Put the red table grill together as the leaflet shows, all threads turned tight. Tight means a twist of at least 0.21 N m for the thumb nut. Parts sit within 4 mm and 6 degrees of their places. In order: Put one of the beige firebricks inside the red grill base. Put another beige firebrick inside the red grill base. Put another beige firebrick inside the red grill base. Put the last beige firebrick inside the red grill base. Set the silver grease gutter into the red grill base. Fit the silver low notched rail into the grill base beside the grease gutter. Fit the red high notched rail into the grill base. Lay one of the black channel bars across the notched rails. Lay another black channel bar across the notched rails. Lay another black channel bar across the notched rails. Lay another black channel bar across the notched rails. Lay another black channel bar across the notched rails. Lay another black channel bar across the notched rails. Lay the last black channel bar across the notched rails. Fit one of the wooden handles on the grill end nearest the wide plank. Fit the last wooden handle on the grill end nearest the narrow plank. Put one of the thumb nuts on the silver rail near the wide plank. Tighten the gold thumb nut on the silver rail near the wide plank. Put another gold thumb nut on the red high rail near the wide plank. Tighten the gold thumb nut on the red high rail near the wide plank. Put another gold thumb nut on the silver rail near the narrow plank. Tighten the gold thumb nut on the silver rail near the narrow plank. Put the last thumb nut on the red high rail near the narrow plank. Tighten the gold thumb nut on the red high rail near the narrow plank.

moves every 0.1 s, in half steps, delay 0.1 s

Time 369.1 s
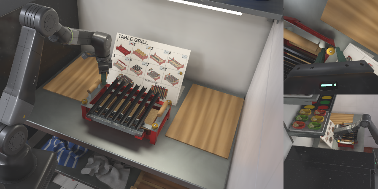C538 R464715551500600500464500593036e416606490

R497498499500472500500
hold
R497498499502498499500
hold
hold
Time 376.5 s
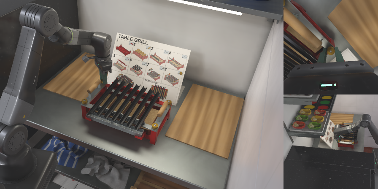C538 R464715551500600500453500588027e416606490

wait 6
R499498498500546500500
R499498498500592500500
R499498498500610500500
R501498497500612500500
R501498497500612500500
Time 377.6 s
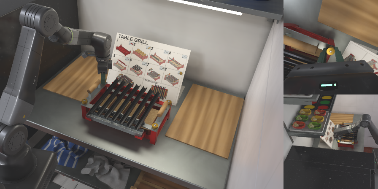C538 R464715551500600500525500597027e416606490

R501498496500612500500
R499498496500614500500
R499498496500614500500
R499498496500612500500
R499498496500612500500
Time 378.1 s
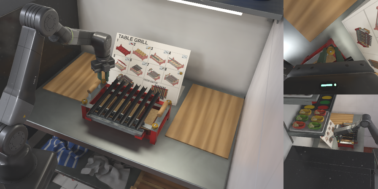C538 R464715551500600500596500526027e416606490

R499498496500612500500
R499498496500612500500
R499498496500612500500
R499498496500612500500
R499498496500612500500
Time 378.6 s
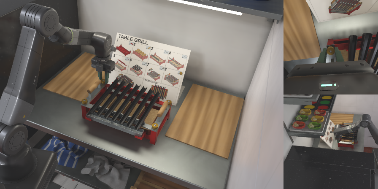C538 R464715551500600500578500438027e416606490

R499500496500612500500
R499500496500612500500
R499500496500614500500
R497498497500614500500
R497498497500612500500
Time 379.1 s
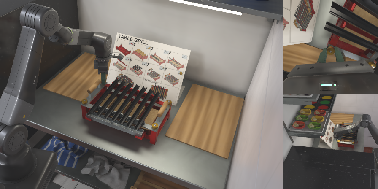C538 R464716551500600500475500403027e416606490

R497498497500612500500
R497498497500612500500
R499498498500612500500
R499498498500612500500
R499498498502612499500
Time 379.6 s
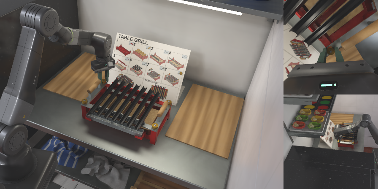C538 R464716551500600500407500463027e416606490

R499498498502606499510
R499498498500570500509
R499498498500530500500
R499498498500508500500
hold
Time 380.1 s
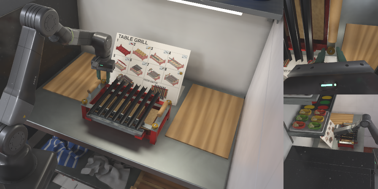C538 R464716551500600500403500526036e416606490

R497500499
hold
hold
hold
R497498499500454500500
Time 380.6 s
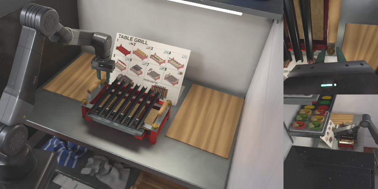C538 R464716551500600500403500526036e416606490

R497498499500408500500
R499498498500390500500
R499498498502388499500
R499498498502388499500
R497498499499388498500
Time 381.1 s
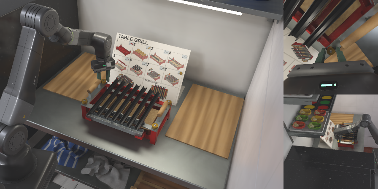C538 R464716551500600501423500436036e416606490

R497498499499388498500
R497498499500388500500
R499498498500388500500
R499498498500388500500
R497500499500388500500
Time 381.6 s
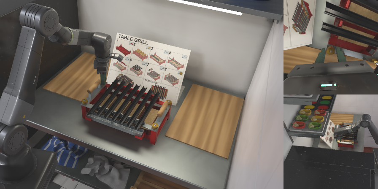C538 R464716551500600500517500401036e416606490

R497498499500388500500
R499498498500388500500
R499498498499388498500
R499500498499388498500
R497498499500388500500
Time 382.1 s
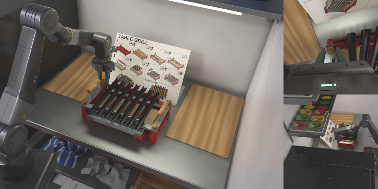C538 R464716551500600500594500465036e416606490

R497498499500388500500
R497498499500388500500
R499498498500388500500
R499498498500388500500
R499498498499388498500
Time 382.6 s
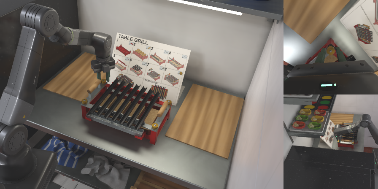C538 R464716551500600500577500563036e416606490

R497498499499388498500
R497498499500388500500
R497498499500388500500
R499498498500388500500
R499498496500394500464
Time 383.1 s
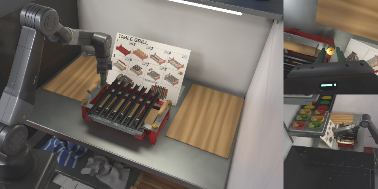C538 R464716551500600500484500599036e416606490

R499498498500430500500
R497498499502468499500
hold
hold
hold
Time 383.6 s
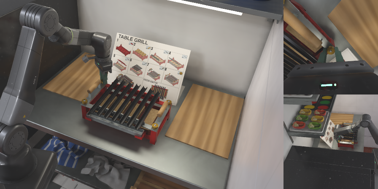C538 R464716551500600500452500588026e416606490

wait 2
R499500496500548500500
R499500496500594500500
R499500496501612502500
R497500497501614502500
R497500497500614500500
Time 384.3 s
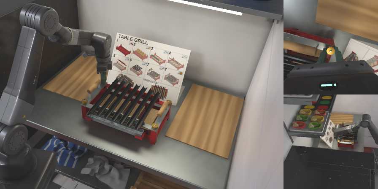C538 R464716551500600500525500597026e416606490

R499500496500612500500
R499500496500612500500
R499500498500614500500
R499500498500614500500
R499500498500612500500
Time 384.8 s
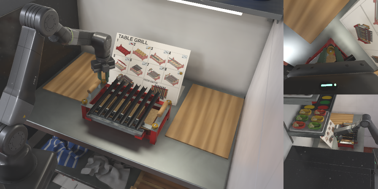C538 R464716551500600500596500526026e416606490

R499500498500612500500
R499500498500612500500
R499500498500612500500
R499500498502612499500
R499500498502612499500
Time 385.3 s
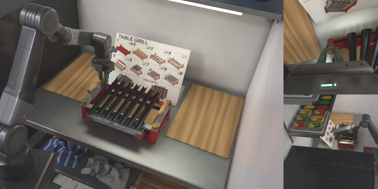C538 R464716551500600500564500423026e416606490

R499500498500612500500
R499500498500612500500
R499500498500614500500
R499500498500614500500
R499500498502612499500
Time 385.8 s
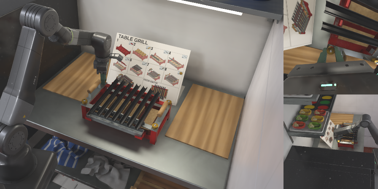C538 R464716551500600500475500403026e416606490

R499500496502612499500
R499500496502612499500
R499500496502612499500
R499500496500612500500
R499500496500612500500
